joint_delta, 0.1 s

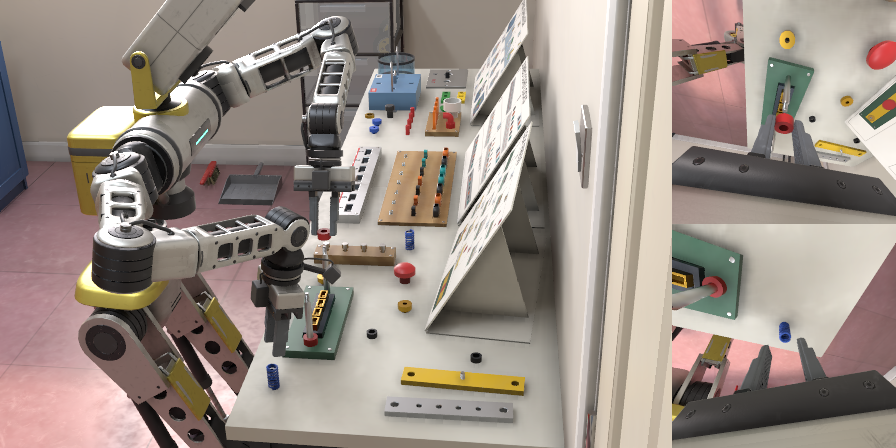R joints 102 72 -113 127 -90 88 23, 308 -298 89, -15 -9 -99, 52 -85 0, 37. L joints 109 28 -108 121 -79 53 -1, 339 -8 156, 1 -37 -93, 100 2 0, 25. Torso joints 384. Base. Camera 708 -1606 986, -19 87 -45, 98 19 -5

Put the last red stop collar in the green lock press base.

L491497492499486491504490 B500500500
